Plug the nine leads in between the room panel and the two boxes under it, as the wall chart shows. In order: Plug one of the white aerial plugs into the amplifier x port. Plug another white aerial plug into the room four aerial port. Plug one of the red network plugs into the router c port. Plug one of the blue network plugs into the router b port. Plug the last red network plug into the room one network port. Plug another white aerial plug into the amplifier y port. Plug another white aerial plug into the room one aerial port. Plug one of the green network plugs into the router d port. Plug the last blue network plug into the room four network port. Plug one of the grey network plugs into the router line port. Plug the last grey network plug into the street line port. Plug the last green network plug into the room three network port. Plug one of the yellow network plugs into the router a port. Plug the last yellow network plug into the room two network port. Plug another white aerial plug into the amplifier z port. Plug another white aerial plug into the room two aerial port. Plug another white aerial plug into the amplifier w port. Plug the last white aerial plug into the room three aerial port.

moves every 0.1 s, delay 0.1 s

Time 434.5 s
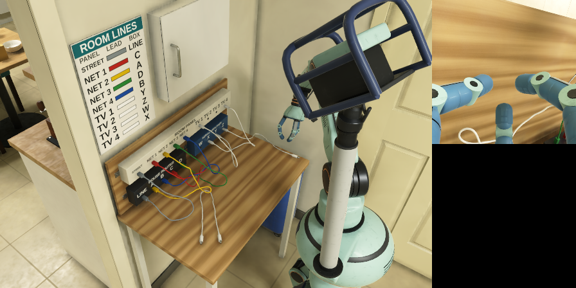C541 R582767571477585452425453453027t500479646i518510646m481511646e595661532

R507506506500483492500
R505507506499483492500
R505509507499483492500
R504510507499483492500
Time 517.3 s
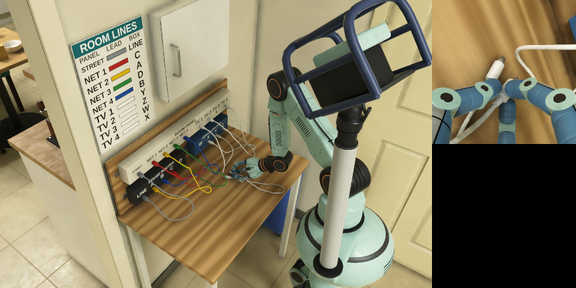C541 R521794542427561532512465593009t500489647i508505646m489511647e560668525

R498487497502500502500
R496482495502501503500
R493479495503501503500
R486476494502502502500
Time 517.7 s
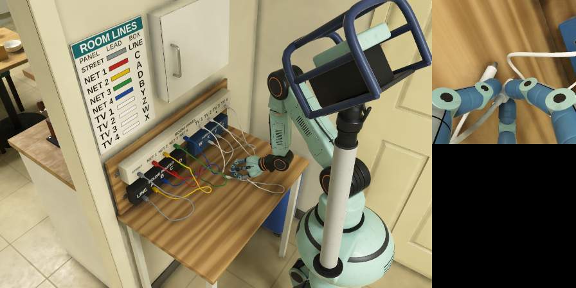C541 R520788541426558534513463592009t500489647i508505646m489511647e560665523

R478473496502503501500
R473478501502504501500
R471486507502505501500
R470493514502506502500
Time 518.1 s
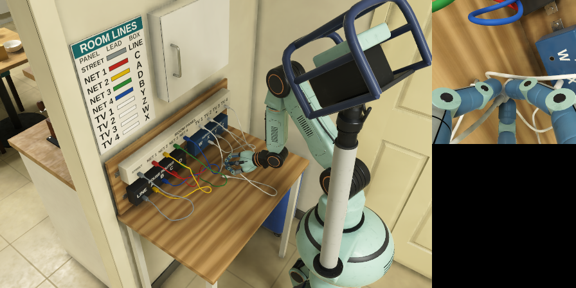C541 R512778540426555539518460590009t500489647i508505646m489511647e557656512

R470498519502506502500
R474502523502504501500
R479505525
R486509528
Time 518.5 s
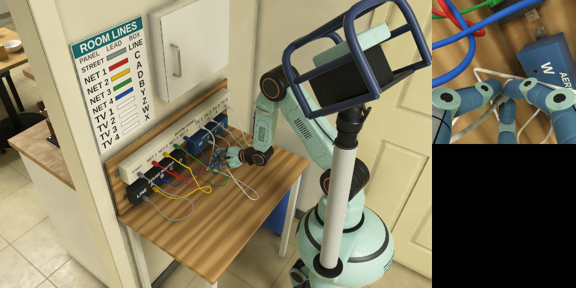C541 R499777548429553546525458587009t500489647i508505646m489511647e552657509

R491514531501499500500
R492514533501497500500
R491512532500497499500
R493508525500497499500
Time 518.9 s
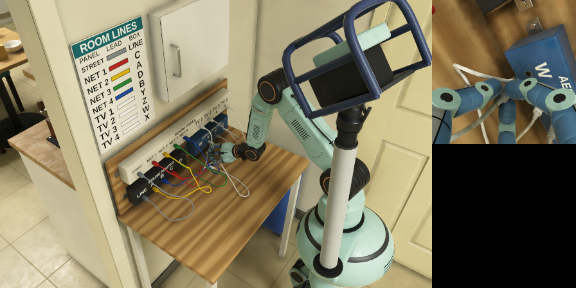C541 R494782561428552545524457587009t500489647i508505646m489511647e551665515

R496505516501497500500
R498503509
R499502505500499500500
hold
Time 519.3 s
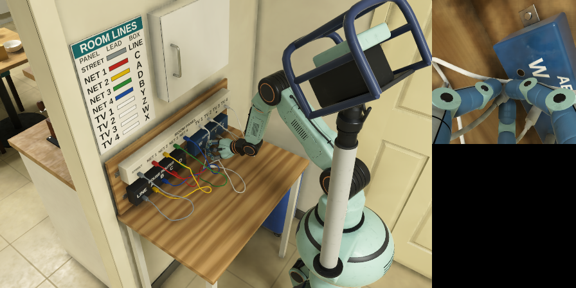C541 R491785569426552543520456588009t500489647i508505646m489511647e552669520

hold
R500500500
hold
hold
R505499496
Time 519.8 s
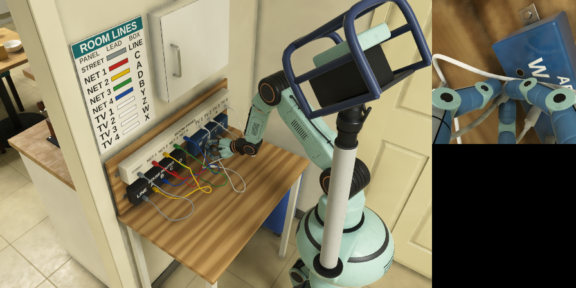C541 R491785570426552542520457588009t500489647i508505646m489511647e552669520

R511498490500500499500
R516496485
R520494480
R523491475
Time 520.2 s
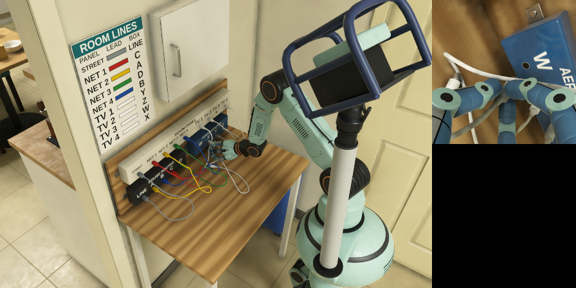C541 R497784565427553543519456588009t500489647i508505646m489511647e554667519

R524488472
R522484470
R519481469
R514478469500501500500
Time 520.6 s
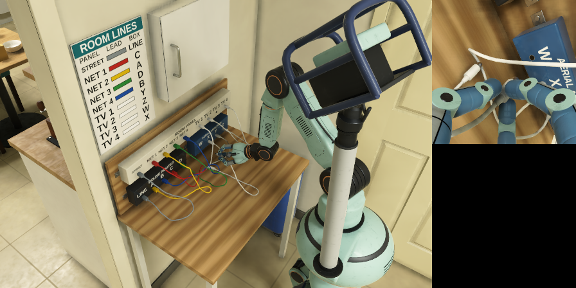C541 R507777552427553543520456588009t500489647i508505646m489511647e557659515

R510477470500503500500
R506479476499504500500
R502484483499503500500
R500491491
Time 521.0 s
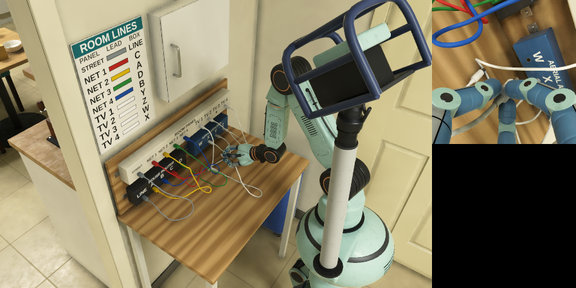C541 R511767540429553546524457587009t500489647i508505646m489511647e560647503

hold
hold
hold
R494498501
R488497504
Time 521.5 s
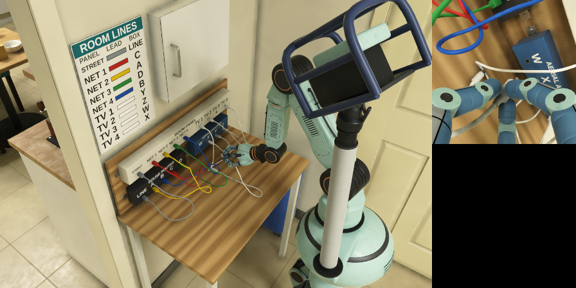C541 R511767539429553546524457587009t500489647i508505646m489511647e560646502

R482496507501501500500
R478496510
R474498514
R474500519
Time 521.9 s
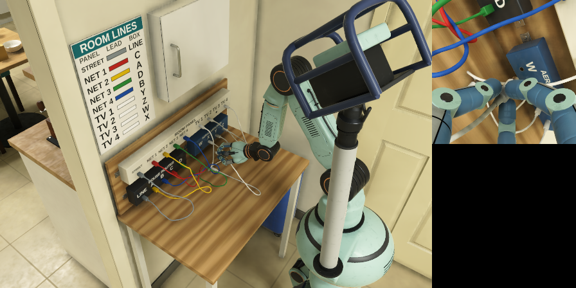C541 R502765543429553547525456586009t500489647i508505646m489511647e558647500

R474502522
R477505522
R483510524500499501500
R490516526
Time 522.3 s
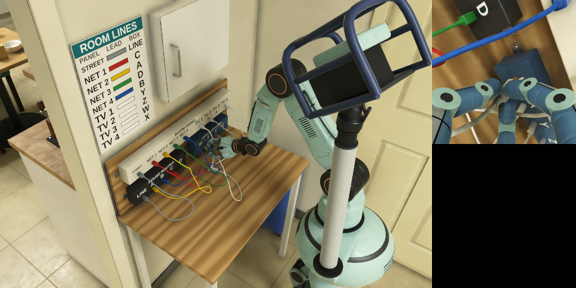C541 R491767553429553547524456587009t500489647i508505646m489511647e554652504

R497521526500498500500
R502524524
R505526523500498500500
R505526520500498500500
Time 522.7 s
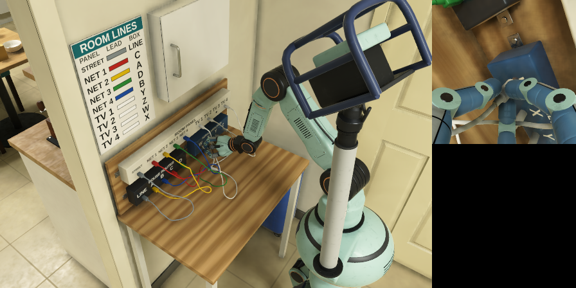C541 R490776563428553545522456587009t500489647i508505646m489511647e553662514

R504520515
R502514510500499500500
R500508505
R500505503
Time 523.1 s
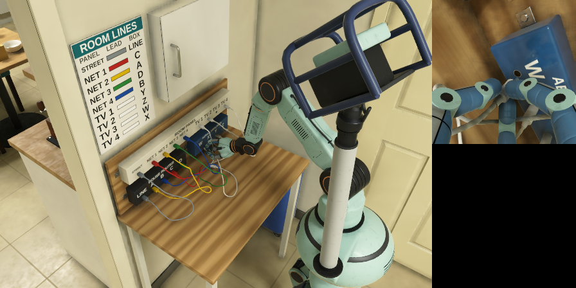C541 R491784569427553543520456588009t500489647i508505646m489511647e552668519

R500503502
hold
hold
hold
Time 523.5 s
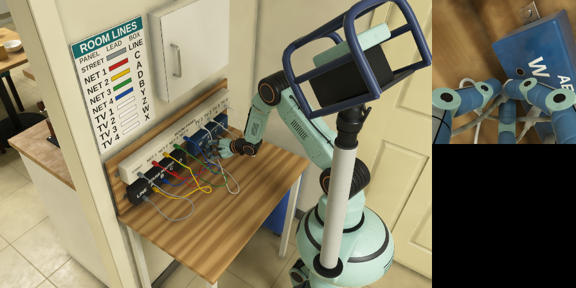C541 R491785570427553543520456588009t500489647i508505646m489511647e552669520

hold
R496499502500498500500
R494498503500497499500
R495499503
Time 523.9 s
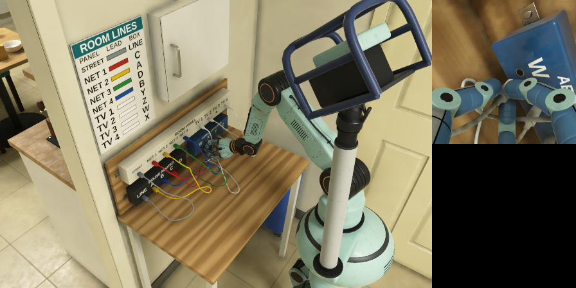C541 R491785570426553542519456588009t500489647i508505646m489511647e552669520

R496500503500499500500
R497501503
R498501503
R498501502
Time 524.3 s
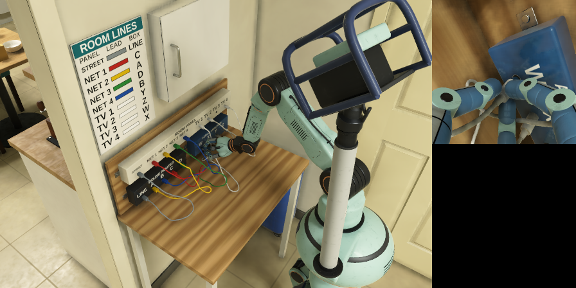C541 R489785572426553541517456588009t500489647i508505646m489511647e552670520

hold
R499501501
hold
R499501501
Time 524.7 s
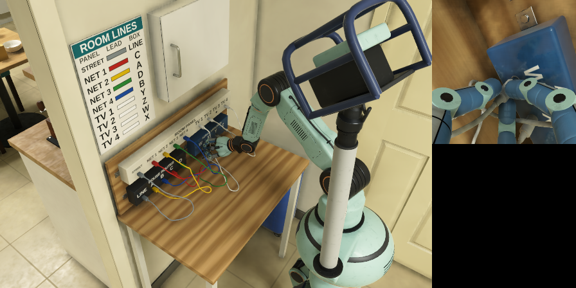C541 R488785572426553541517456588009t500489647i508505646m489511647e552670520

R498500501
R498500502
R498500502
hold
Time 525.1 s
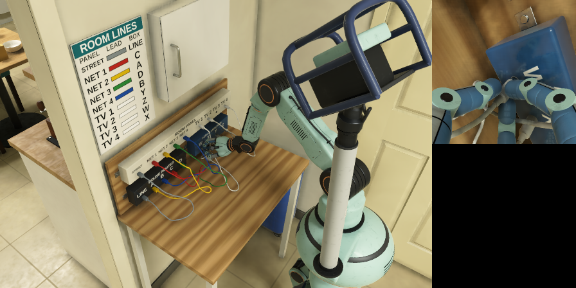C541 R488785572426553541517456588009t500488647i508505646m489510647e552670520

hold
R497501502
hold
R497501502
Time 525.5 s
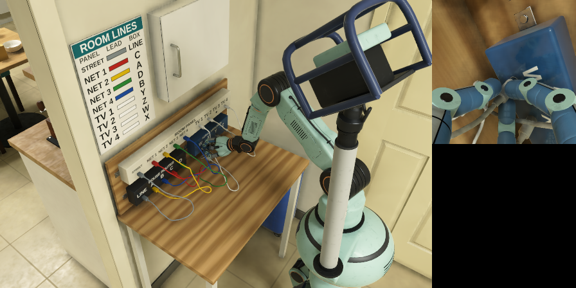C541 R488785572426553541517456588008t500488647i508505646m488510647e552670520

Ri501500502
R497500502i502501503
Ri502501503
Ri501501502
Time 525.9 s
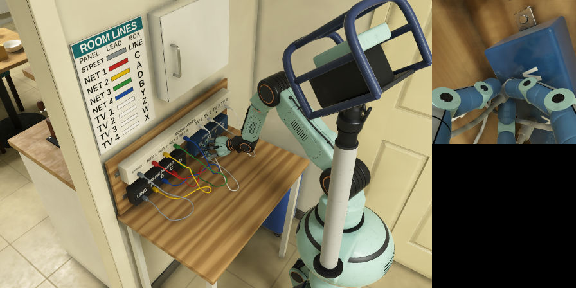C541 R487785573426553541517456588009t500488647i509505647m488510647e552670520

Ri499500500
Rt500495499i504503498m497498500
R499500501t500491499i508505497m494499500
R500500500t500490498m493500500
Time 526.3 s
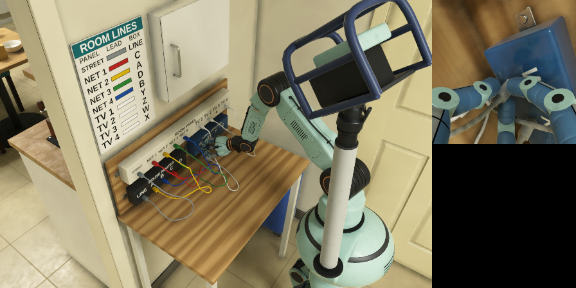C541 R487785573426553541517456588013t500485647i511506647m487509646e552670520

R501501499500502501500t500493499i505503500m493500500
R502502499500505501500t500499500m495501500
R503504498500507502500t500502501i500500501m496501501
R503504498500508502500
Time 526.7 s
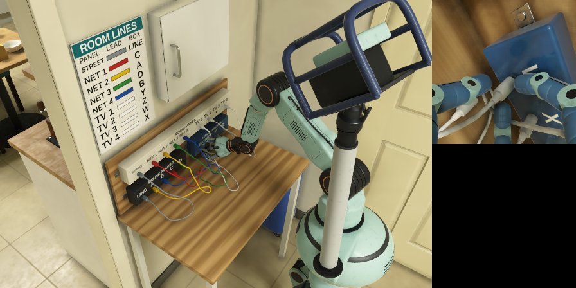C541 R488786572428552546524457587026t500479646i518510647m481509646e550671520

R503503500500506501500m499501501
R502502500501504501500
Rm500501501
R500500499500501500500m501501501
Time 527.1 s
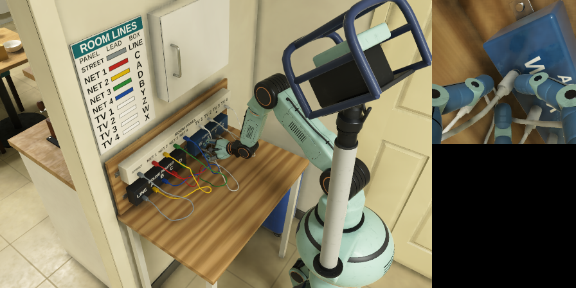C541 R489787572430550551530456585025t500480647i517510647m481510647e549672519

Rm501500500
hold
Rm501500500
Rt500505500i495497500m505498500
hold
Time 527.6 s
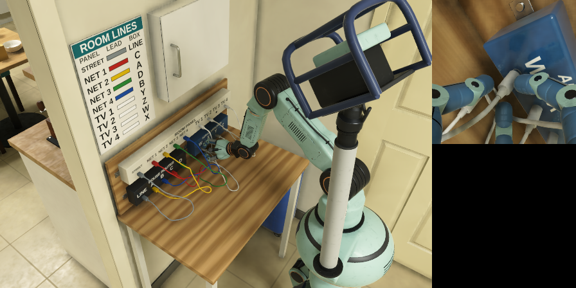C541 R489786572430550551530457585023t500481647i517510647m484510647e549672519

R499500499t500505500i495497500m505497500
Rt500505500i494497500m505497500
Rt500505500i494497500m505497500
R500500501t500505500i499499499m505497500
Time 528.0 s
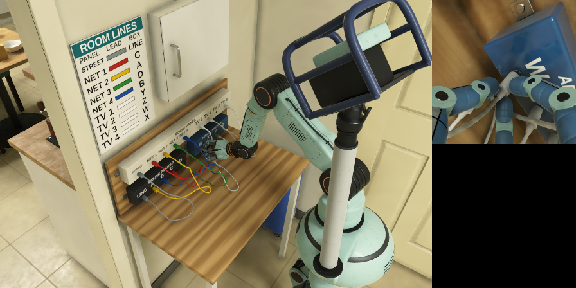C541 R489786572430550551530457585011t500486647i512507648m489507647e548672519

R500499502t500504498i494496497m505497498
R499499503t500509496i488493494m510494495
R497498504t500510495i487492493m511494493
R496499504t500508496i490494495m509495495
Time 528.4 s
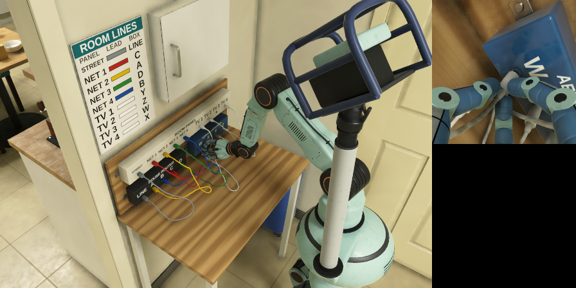C541 R489786572430551551530457585008t500487647i510506647m490505647e549671519

R494499505
R493499505
R492499506
R492499507
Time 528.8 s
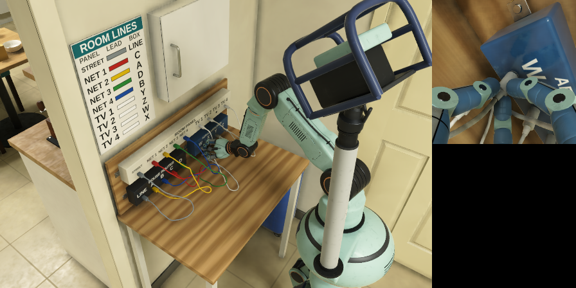C541 R488786573430551551530457585008t500487647i510506647m490504647e549671518

R492498507
R493498506
R495497504
R496498503
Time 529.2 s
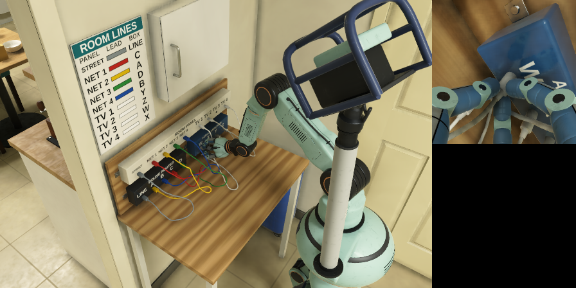C541 R488785574431551550530457585008t500487647i509505647m489504647e549671518

R498500501
R500500500
R501500499
R501500499
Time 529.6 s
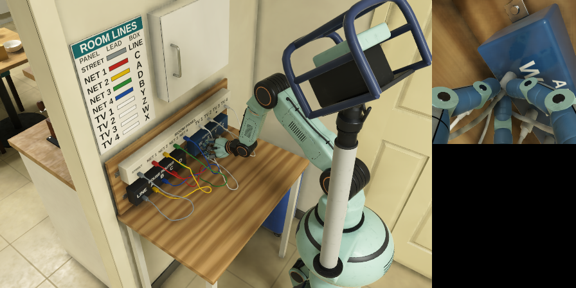C541 R488785573430551551530457585007t500487647i509506647m490505647e549671518

Rt500508497
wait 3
Rm508496496
R500499500t500503498i496497497m504498497
Rt500496499i503501499m497503499
Rt500492499i509504499m492506499
Rt500491500i510505500m491506500
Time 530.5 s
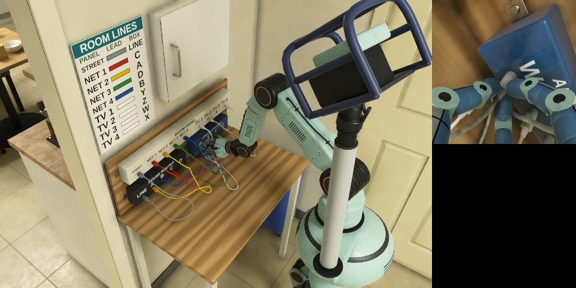C541 R488785573430551551530457585010t500486647i510506646m489506646e549671518

R500499500
R502498499t500497500i504502500
R504496497i501500500m499501500
R507494495
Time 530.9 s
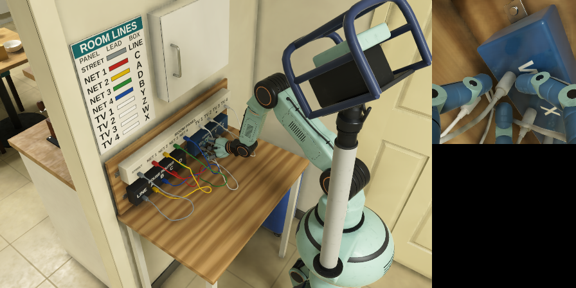C541 R488785573430550551530457585027t500478647i519511647m482510646e549671518

R509491493
R511489492
R512489491
R511490492
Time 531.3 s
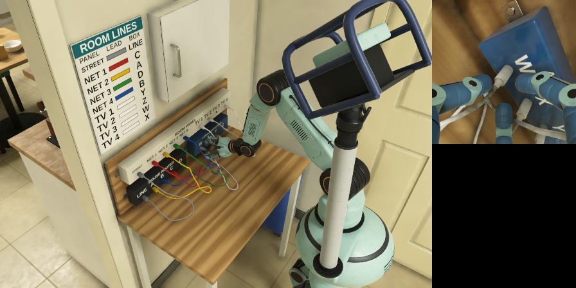C541 R493781570430550551530457585027t500478646i519510646m482511646e552665516

R509492493
R505495496
hold
hold
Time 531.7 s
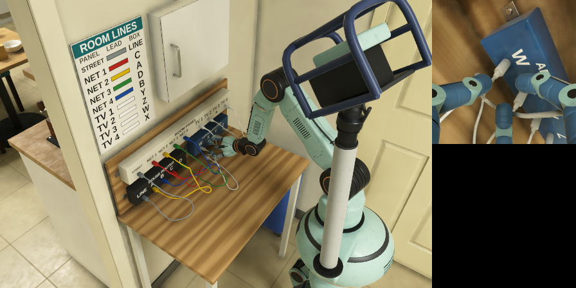C541 R496778567430550551530457585027t500478646i519510646m482511646e553662515

hold
R506498495t500505500i496498500m504498500
R512495489
R519491484i496498500
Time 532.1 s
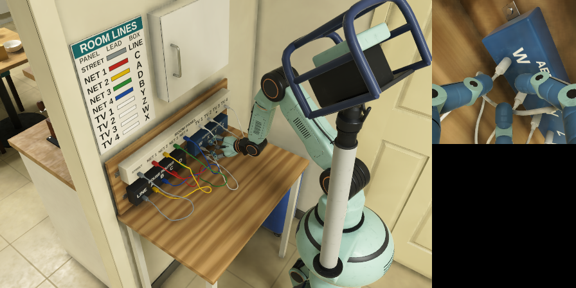C541 R498777565430550551530457585022t500482647i517509647m484509646e554660514

R524490479500499500500t500502499i496498499m503498499
R529490475t500509496i489494494m511494494
R533492473500499499500t500503499i496498498m504498498
R536501478498496498500t500507497i491495495m509495495
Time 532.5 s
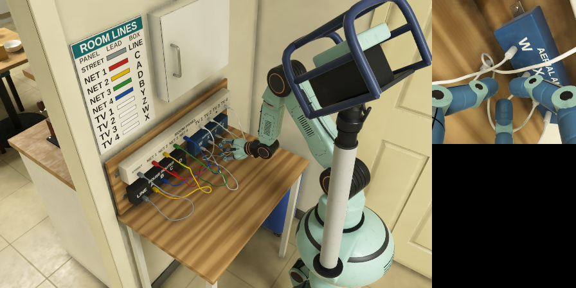C541 R509773556430551550529456585008t500487644i510506644m490506644e558655512

R536513485495492496500t500509496i488494494m511493494
R534526494493489494500t500498501i502501502m497501502
R528533500493488493500t500493504i507505505m493504505
R511531505494490494500
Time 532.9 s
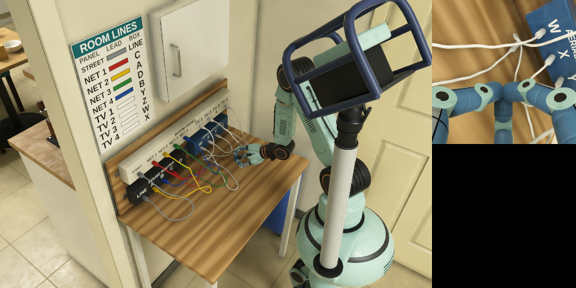C541 R524780550428558538516461591002t500490644i507504643m492504643e567655518

R496527507496493495500
R489520507498496497500t500499500
R490512504499498499500m499501500
R495506502i501500500
